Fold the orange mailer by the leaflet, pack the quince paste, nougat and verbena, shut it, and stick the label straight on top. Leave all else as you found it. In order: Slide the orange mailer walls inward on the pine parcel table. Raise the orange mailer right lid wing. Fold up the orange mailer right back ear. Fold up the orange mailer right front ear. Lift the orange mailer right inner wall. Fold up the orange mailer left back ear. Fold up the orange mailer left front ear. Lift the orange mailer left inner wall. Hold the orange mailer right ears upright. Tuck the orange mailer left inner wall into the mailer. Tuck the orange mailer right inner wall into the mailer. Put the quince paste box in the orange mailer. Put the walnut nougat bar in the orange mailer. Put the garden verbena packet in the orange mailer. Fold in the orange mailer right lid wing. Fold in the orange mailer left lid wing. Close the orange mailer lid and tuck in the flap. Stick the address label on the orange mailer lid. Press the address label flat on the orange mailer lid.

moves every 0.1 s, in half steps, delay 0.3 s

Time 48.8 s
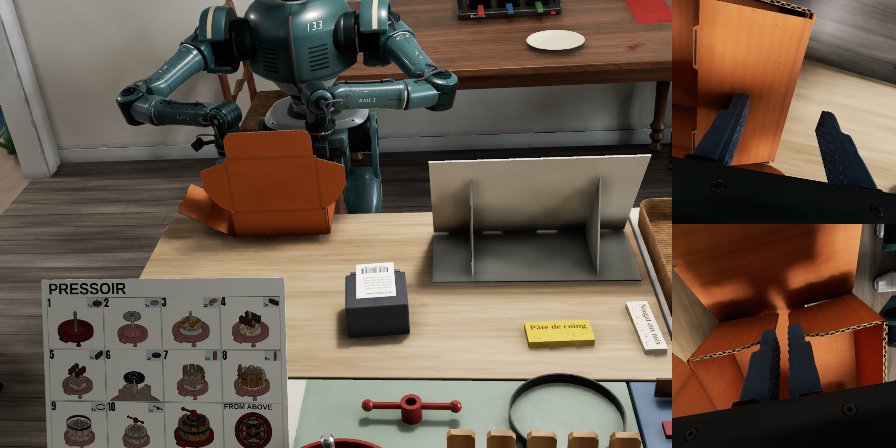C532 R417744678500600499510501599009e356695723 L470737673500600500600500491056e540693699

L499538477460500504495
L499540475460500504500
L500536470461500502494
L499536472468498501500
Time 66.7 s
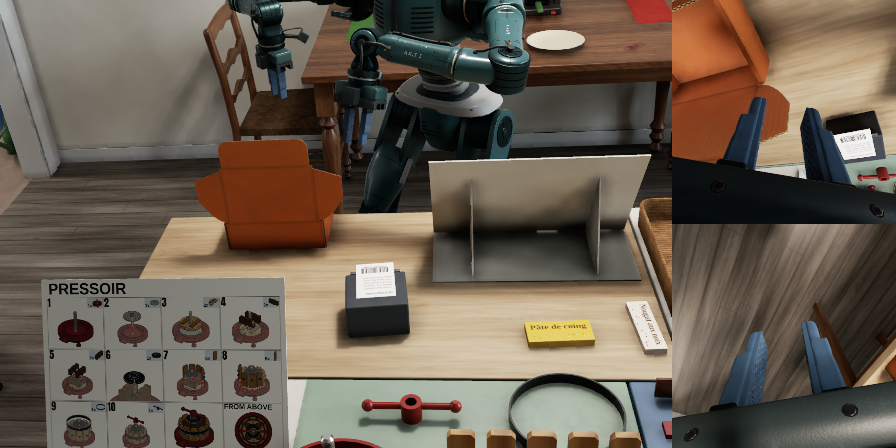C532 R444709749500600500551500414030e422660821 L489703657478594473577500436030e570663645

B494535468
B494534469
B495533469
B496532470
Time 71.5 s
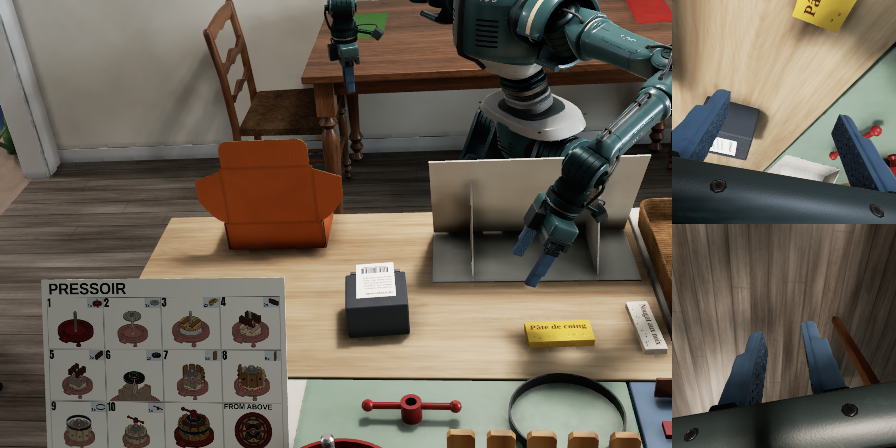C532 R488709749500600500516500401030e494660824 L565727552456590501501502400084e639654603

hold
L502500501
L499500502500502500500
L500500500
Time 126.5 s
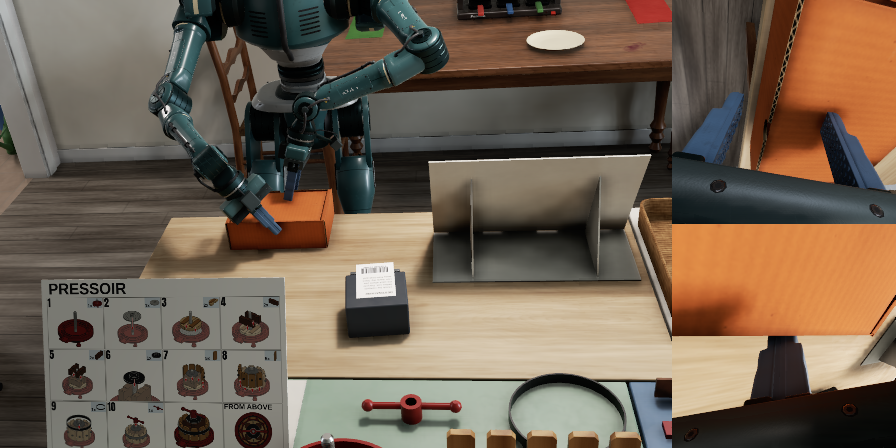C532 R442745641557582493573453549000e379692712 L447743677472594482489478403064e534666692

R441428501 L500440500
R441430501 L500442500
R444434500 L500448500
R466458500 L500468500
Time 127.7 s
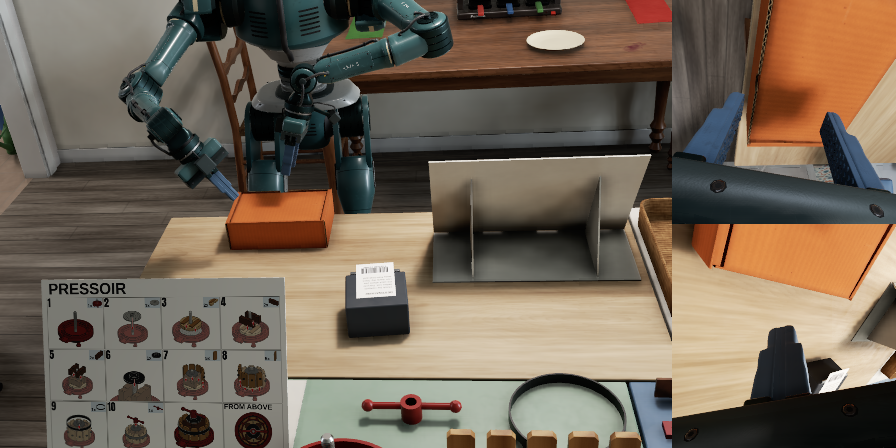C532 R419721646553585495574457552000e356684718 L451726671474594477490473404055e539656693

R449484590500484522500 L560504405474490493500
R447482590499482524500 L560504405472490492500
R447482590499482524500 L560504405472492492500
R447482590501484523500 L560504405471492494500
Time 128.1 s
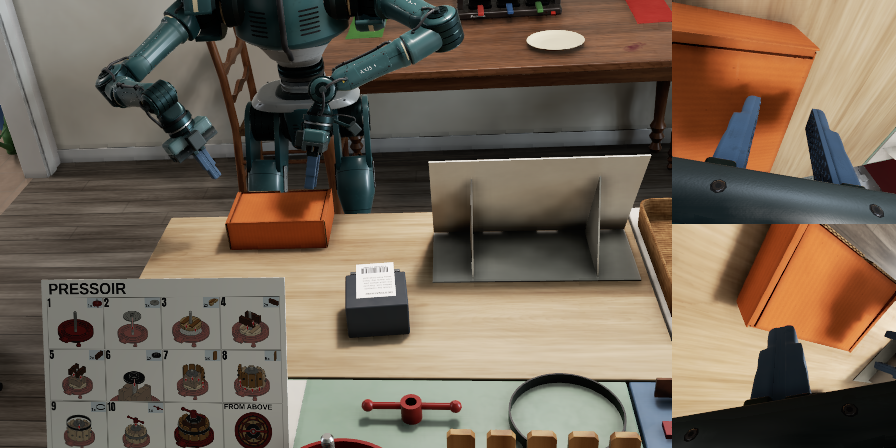C532 R407717665538592498573471561000e342680728 L465727649480588458494456410039e544656695

R447482590501484523500 L560504405471492494500
R447482590500484522500 L560506405474492493500e495510497
R447482590500484522500e461466558 L559504404474490493500
R447482590499484524500 L559502404471490494500
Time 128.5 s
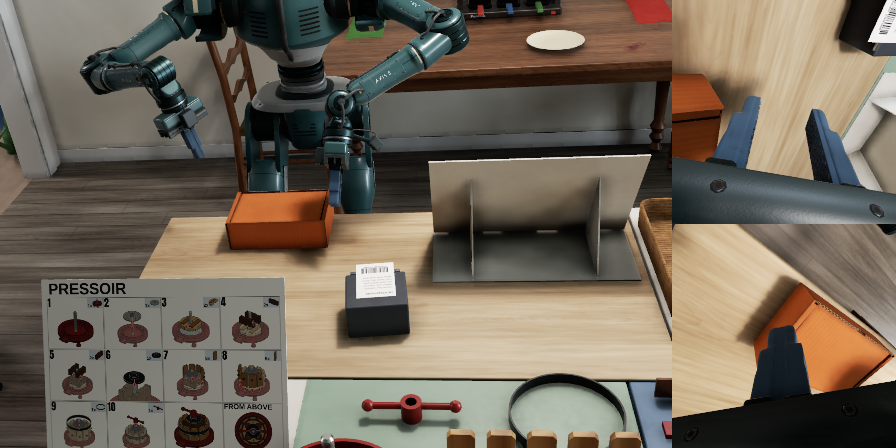C532 R397713682523597500570483570000e334676736 L476727631487580441497440420039e546658696

R450482582500484522500 L554504413474492493500
R469490551500490513500 L534504448484496496500
L508500484
R499500502
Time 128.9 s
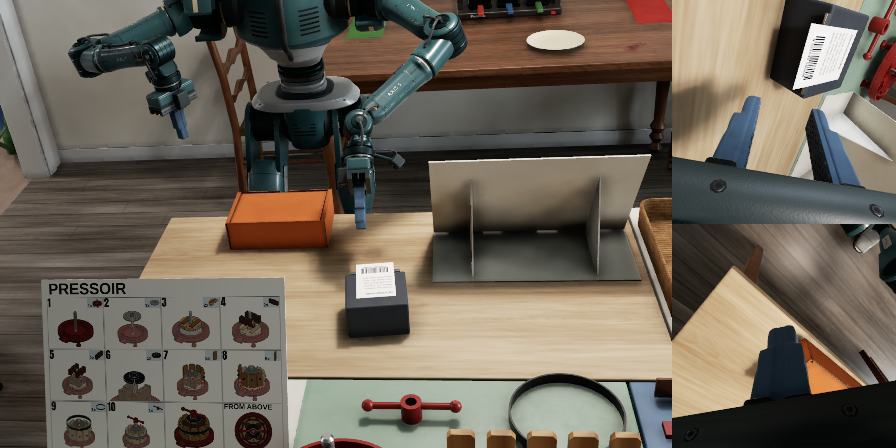C532 R385709701506600500563497578000e325669749 L490728610495567426498426433039e544661696

hold
hold
hold
hold
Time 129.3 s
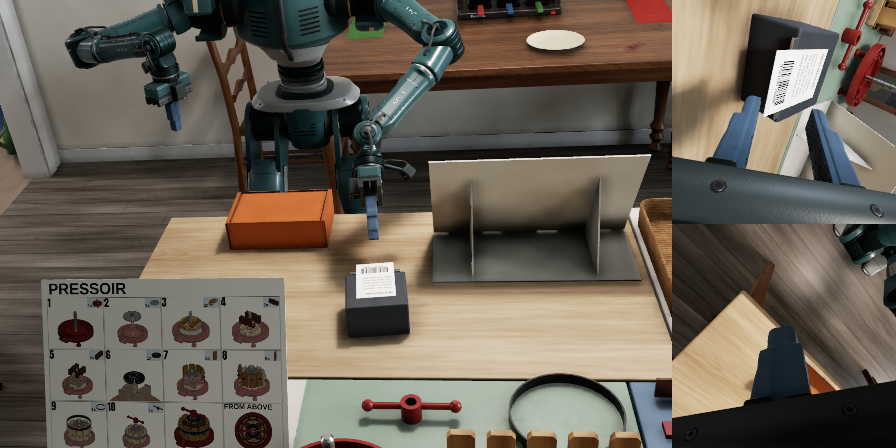C532 R381707708500600500559500580000e323666754 L494729603498561421498421439039e543663695

L498500499
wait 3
L500514496479500501500
L500528491459498501500
L501536489452498502500
L499530484450500501500
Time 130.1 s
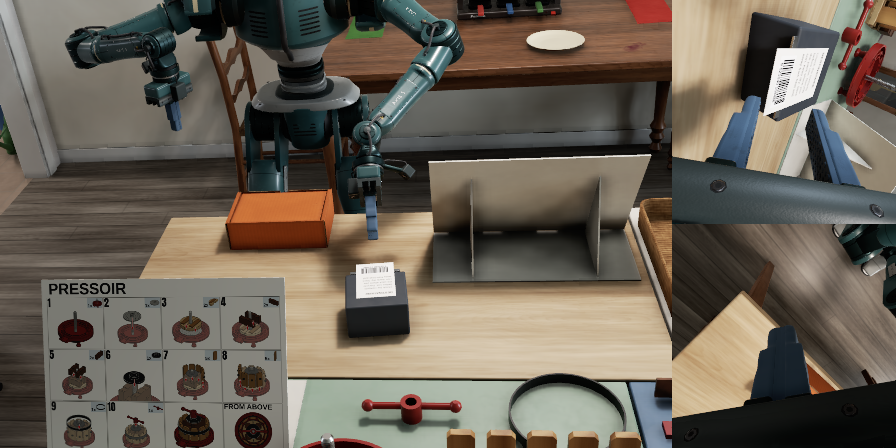C532 R381707708500600500559500580000e323666754 L494729603498561421498421439039e543663695

L499528479455500499500
L498520474473502500500
L498512470
L501506464
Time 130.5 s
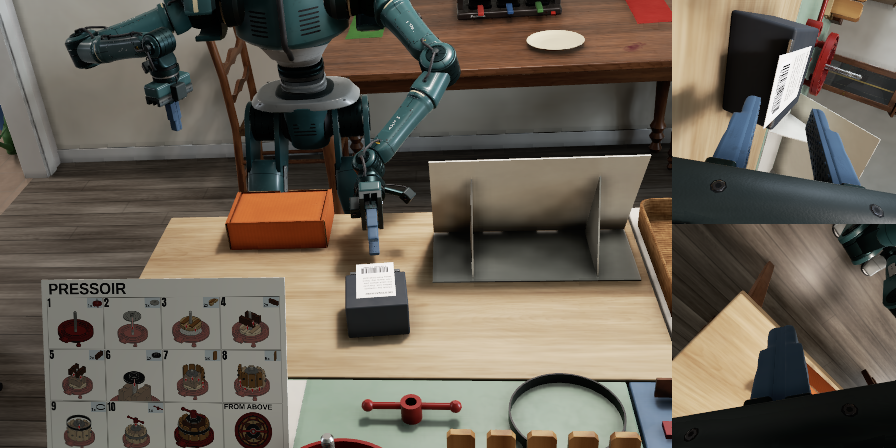C532 R381707708500600500559500580000e323666754 L494735600498532405499405468039e541680699

L500506466500498500461
L499504479
hold
hold
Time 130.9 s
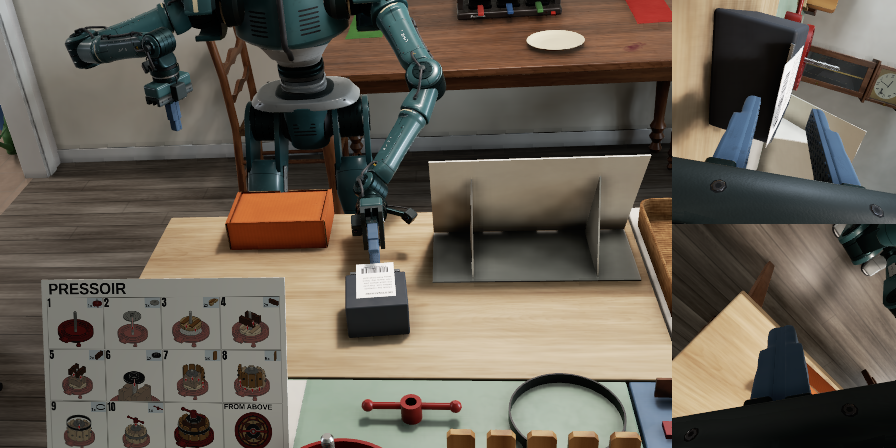C532 R381707708500600500559500580000e323666754 L494739592497521402499402479039e530687698

hold
hold
hold
hold
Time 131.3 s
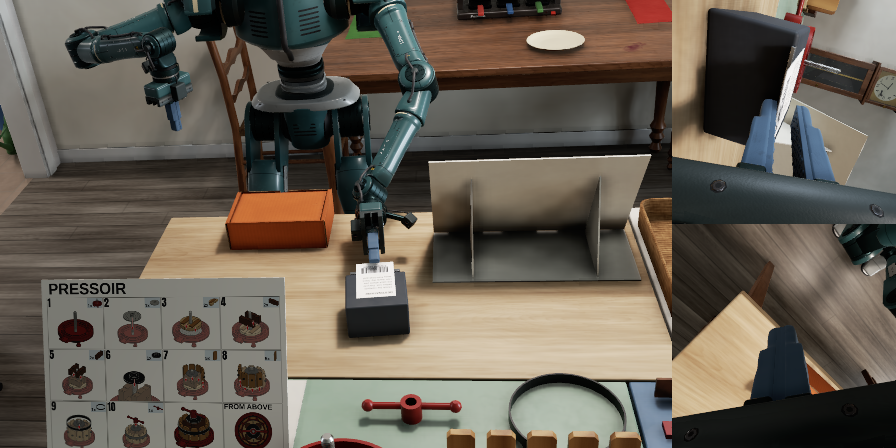C532 R381707708500600500559500580000e323666754 L493739591498521402499402479005e529688698

hold
hold
hold
hold
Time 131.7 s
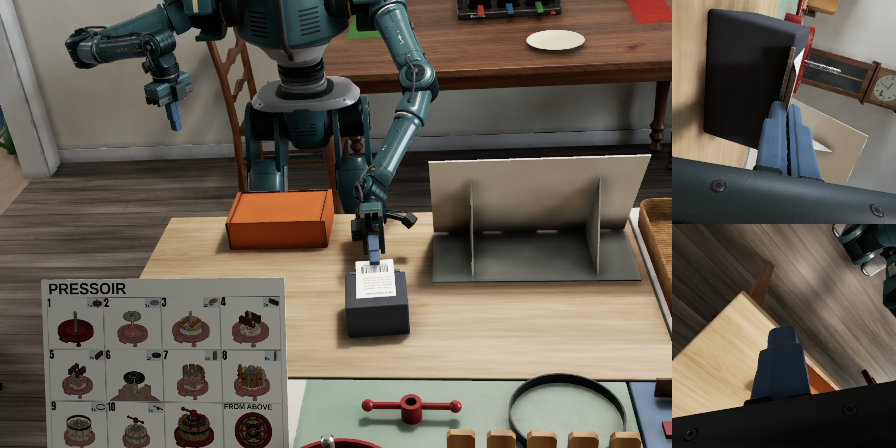C532 R381707708500600500559500580000e323666754 L493739591498521402499402479000e529688698

hold
L503500499
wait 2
Re500510496 L502482501e522496498
L502464501e531484496
L501454503
L499444506
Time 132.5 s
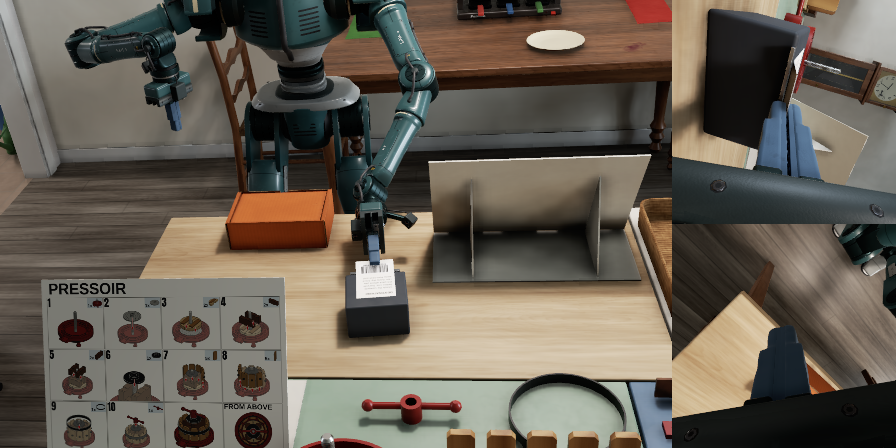C532 R381707708500600500559500580000e323666754 L493739591497521402499402479000e529688698

L500442509
R500502500 L500442509
L500464504
L499488502
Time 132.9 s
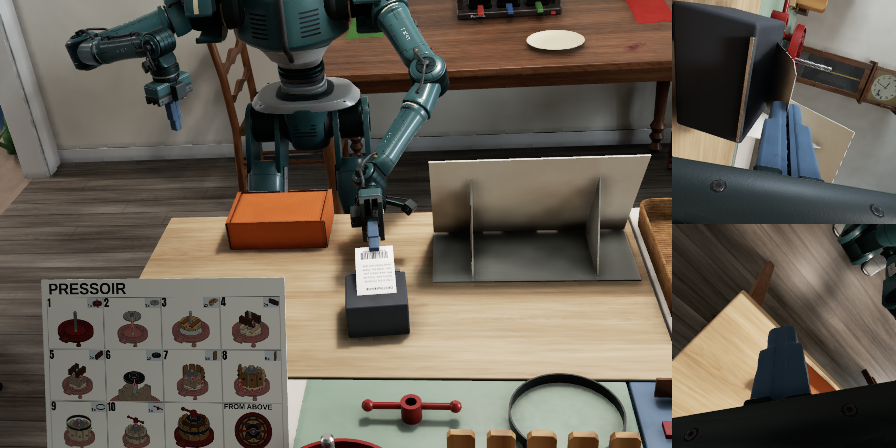C532 R381707708500600500559500580000e323667754 L494730591498521402499402479000e536683698

L500500500
hold
L495498506500502500500
L468492535502504501500
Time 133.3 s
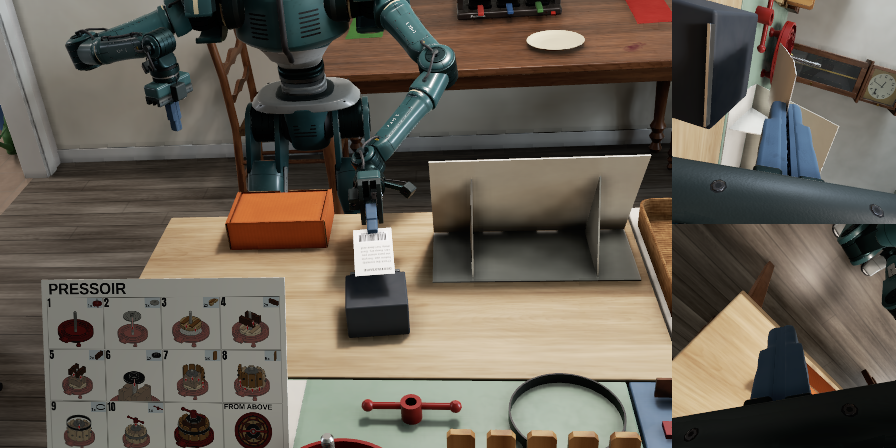C532 R381707708500600500559500580000e323667754 L494721593498521402499402479000e540679698

L441486566502504501500e512490502
L429482580500504500500e507488499
L428480582500506500500e501496498
L428482582501506498500
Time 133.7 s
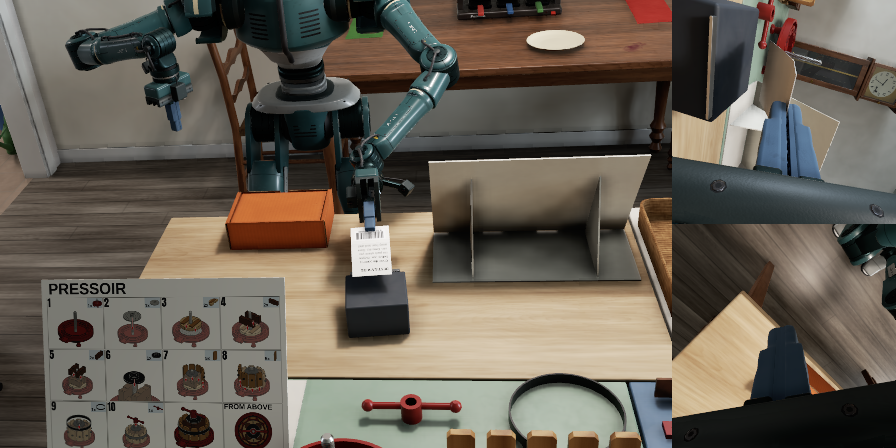C532 R381707708500600500559500580000e323667754 L489720598496522402499402478000e542678698

L427482584501506498500
L429482585500508500500
L431482586500508500500
L431484586500508500500e475508492
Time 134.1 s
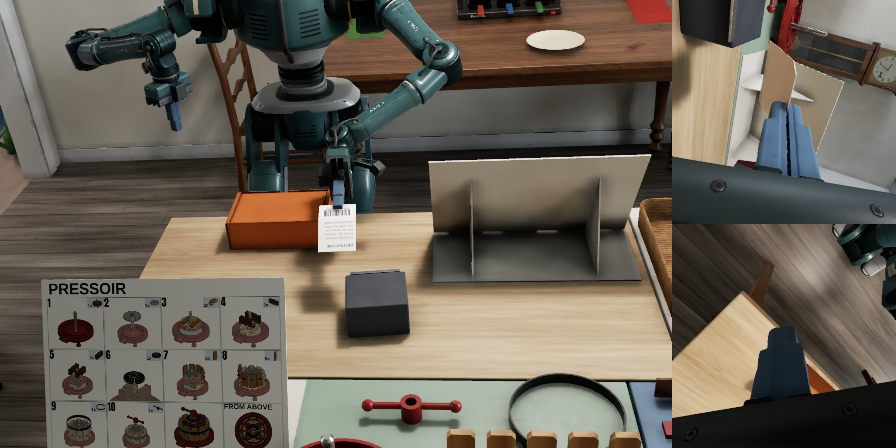C532 R381707708500600500559500580000e323667754 L475716614492522403498402478000e543677698

L431488586499510502500e469510491
L431496586499512502500e467518494
L433506587497514501500e463524497
L430518583496516500500e458530498
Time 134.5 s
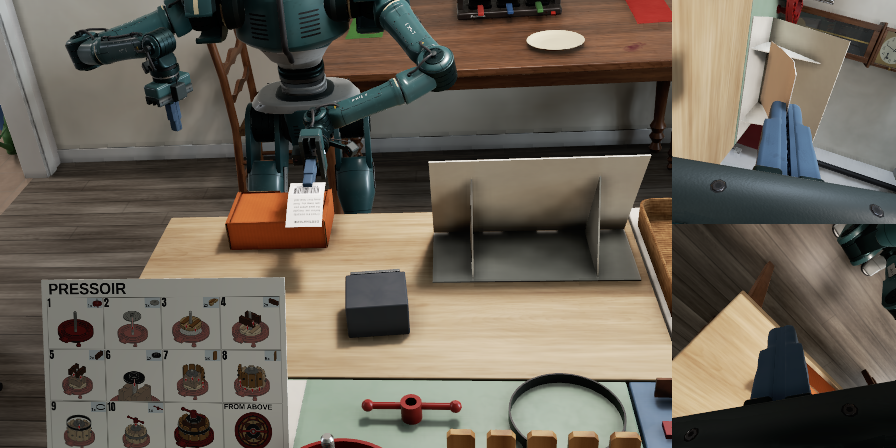C532 R381707708500600500559500580000e323667754 L460713633486522403496403478000e539679697

L428530573495516502500e452538502
L425544567492516503500e444544507
L430550556493514501500e444542512
L457532534497508501500e464526508
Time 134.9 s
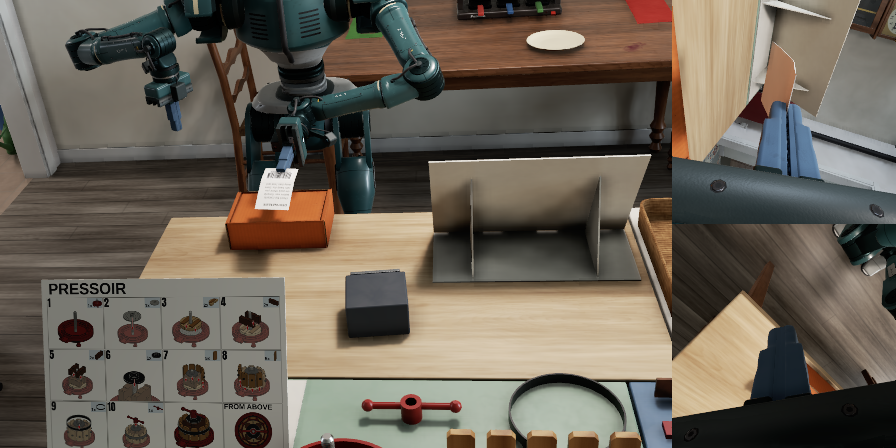C532 R381707708500600500559500580000e323667754 L442714655474520405495402481000e528687696

L487510511499504502500
hold
hold
B500500501
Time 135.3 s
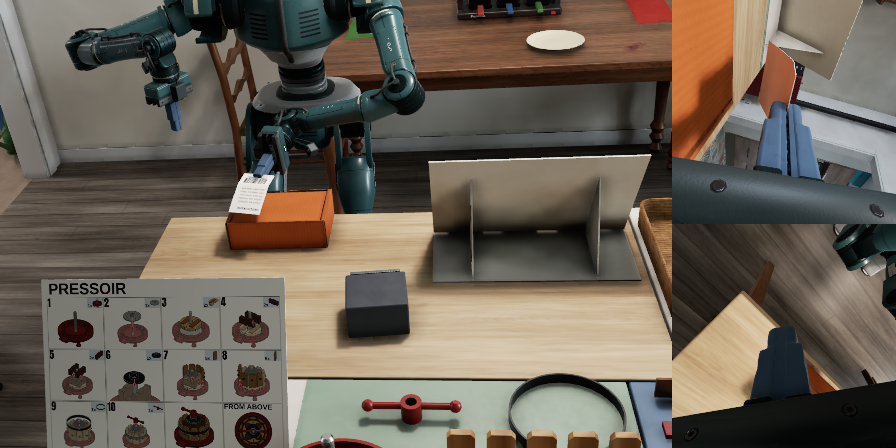C532 R381707708500600500559500580000e323667754 L431722665467516407495401485000e520693698

B498496507
B494488519
B490479532
B487473541
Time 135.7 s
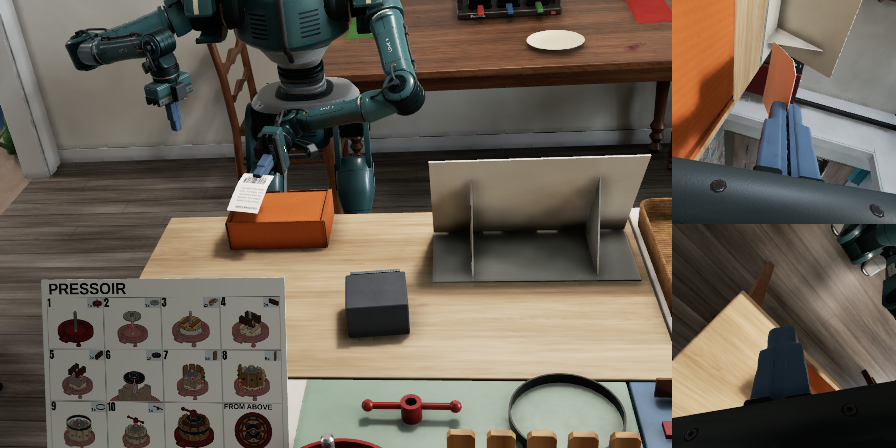C532 R381707708500600500559500580000e323667754 L431722665466515407495401485000e520693698

B486470546
B486470547
B488473543
B490478534
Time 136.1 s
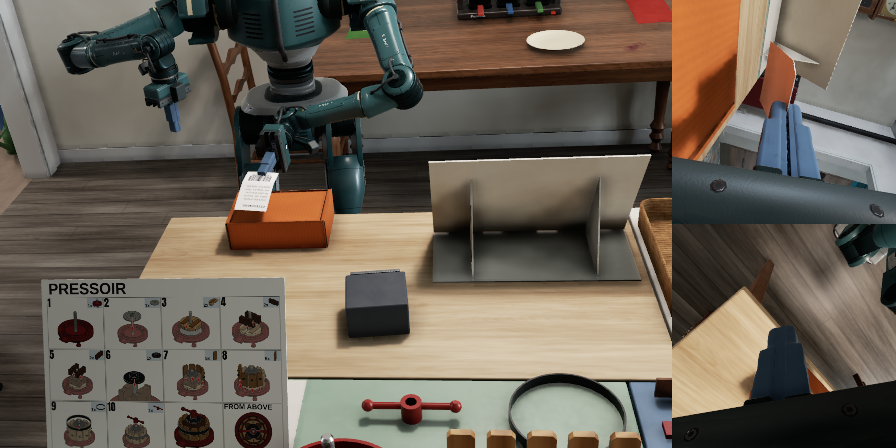C532 R380707706500600500550500586000e317667744 L434722668476516404497401485000e519693713

B493486523
B497494510
hold
hold
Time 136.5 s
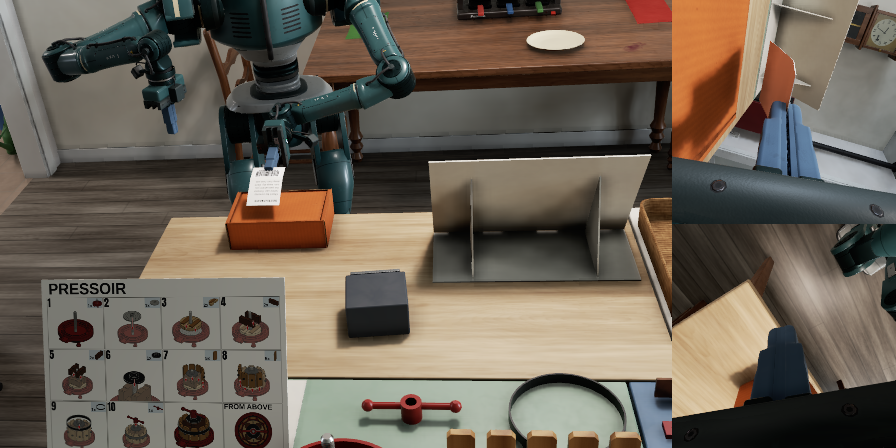C532 R380707704500600500540500591000e313667736 L437722672487516402498401485000e517693724

hold
hold
hold
R530510468505530491500 L498502499
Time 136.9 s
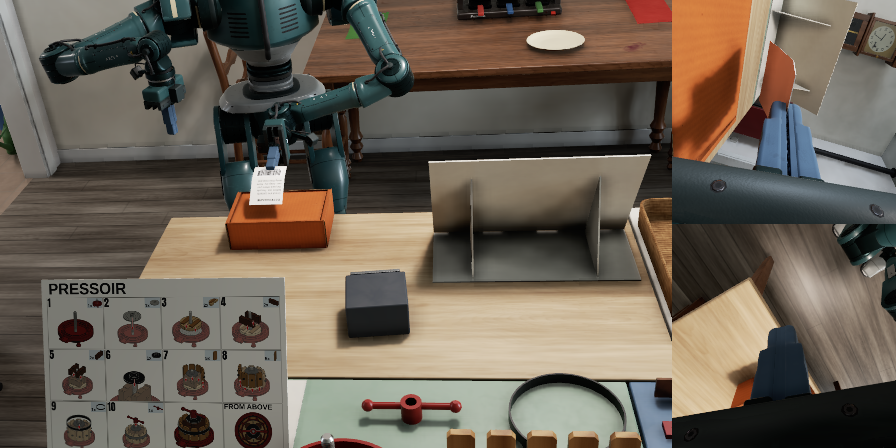C532 R380707703500600500539500592000e312667734 L438722673489516402499401484000e517693726

R560518436509562482500 L498504499
R572510427512568481500
R575494429509562482500
R579488430507556483500
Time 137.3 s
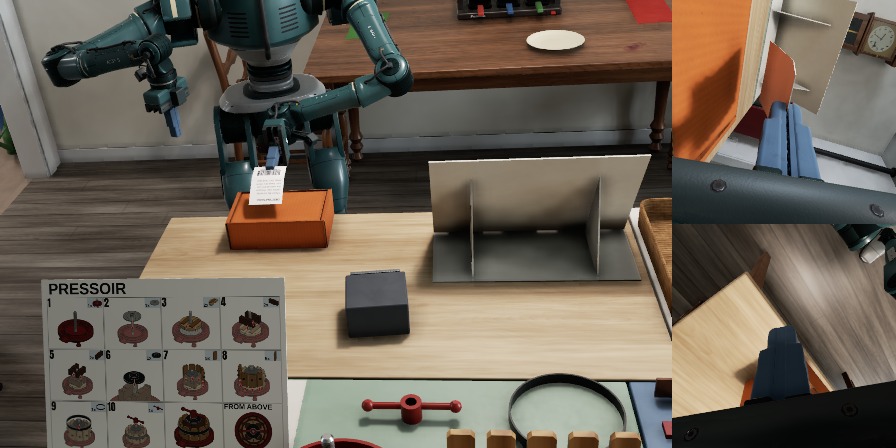C532 R386709697507600503559494581000e317671729 L438723673489516402499401485000e516693726

R579488430507552486500
R577492430507548486500
R578500428505546487500
R574508426505544487500
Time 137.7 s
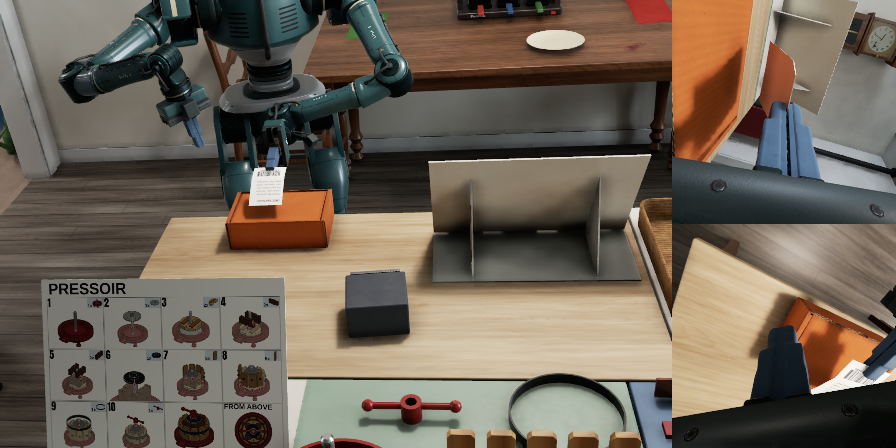C532 R401708683519598505584481552000e327675720 L438723673489516402499401485000e516693726

R573514425504540488500
R571524424504536488500
R567530427503532490500
R565534426503532490500e568504477
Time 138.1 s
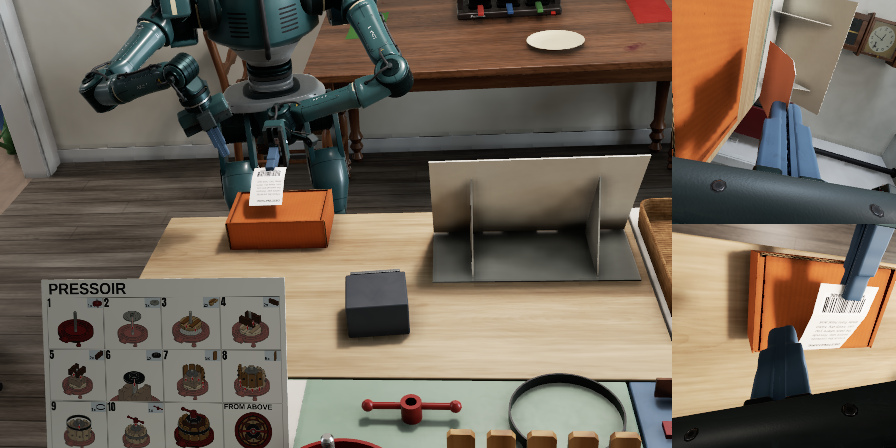C532 R418709668529596502594471519000e341678710 L438723673489516402499401484000e516693727

R559534429503530490500e565500479
R536522456501518494500
R512506486
hold
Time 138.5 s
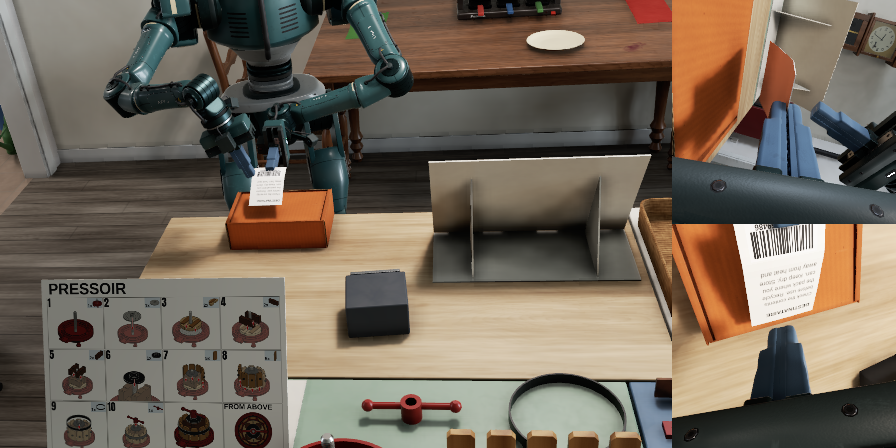C532 R432716652536593498593464495000e357680704 L438723673489516402499401485000e516693727

hold
R501514503 L501526498
R503526508 L501550498
R502530513 L500550500
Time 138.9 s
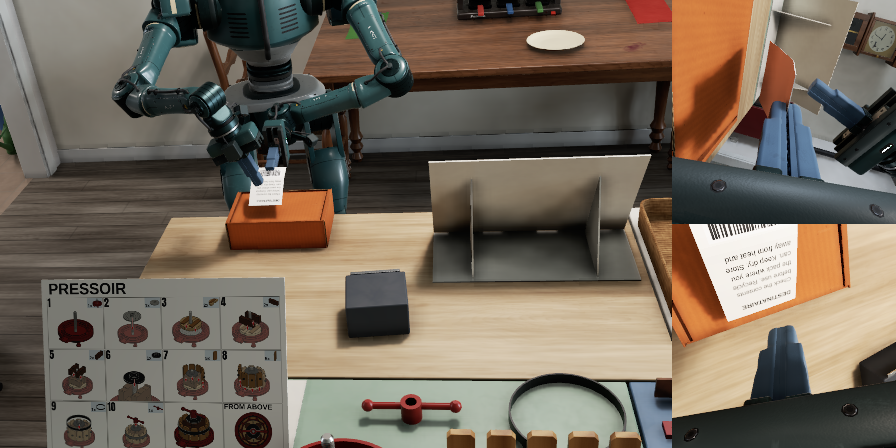C532 R435718648537593496592462490000e362680702 L438723673489516402499401485000e516693726

R502530513 L500538500
R503532511 L500536500e489510503
R503532511 L500534500
R502538510 L500520500
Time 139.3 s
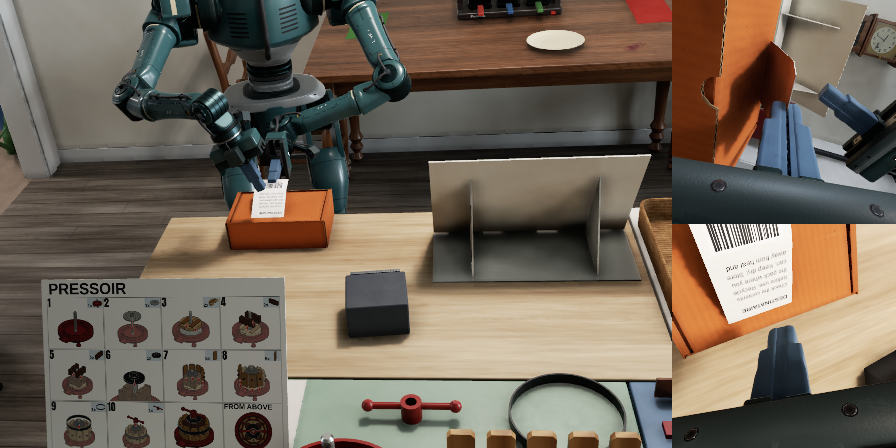C532 R436724651537593496592462490000e361684704 L438733673489515402499401485000e515697729

R501546507
R500548504
R500544504
R501536503
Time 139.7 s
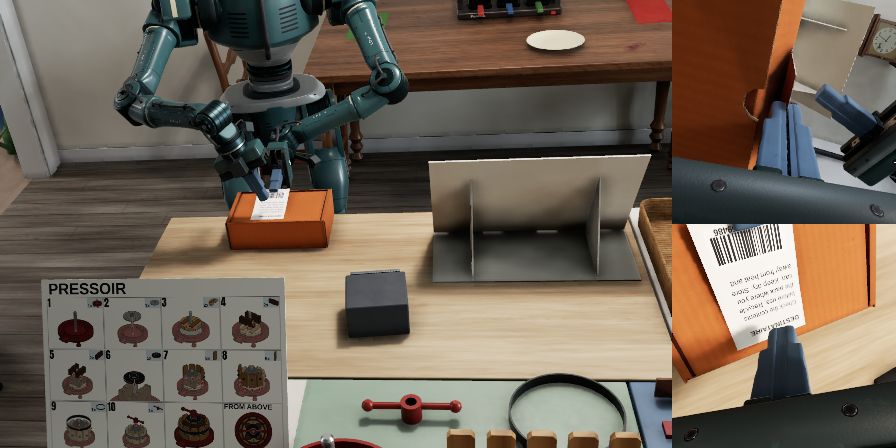C532 R436731652537593496592462490000e361686705 L438737673489515402499401485000e513699729

R500530500
R500518500
L500500500500498500500
hold
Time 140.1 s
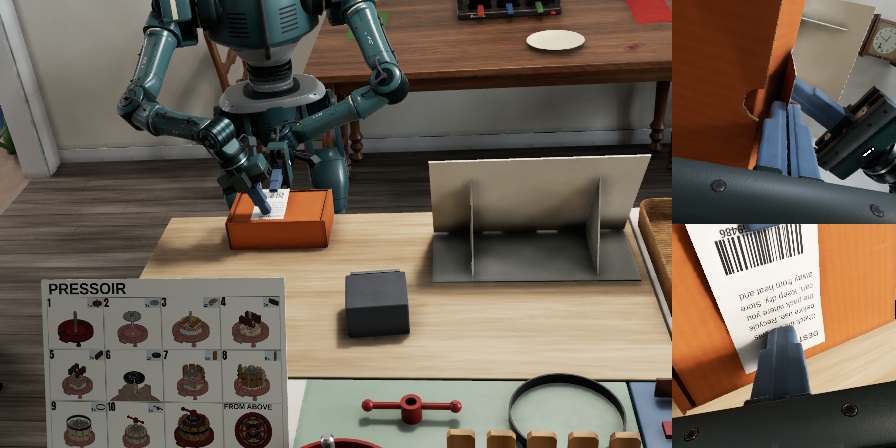C532 R437740653538593496592462490000e361691707 L438737673489516402498401485000e513699729

hold
L500500500500500500512
L501496503
L502494522
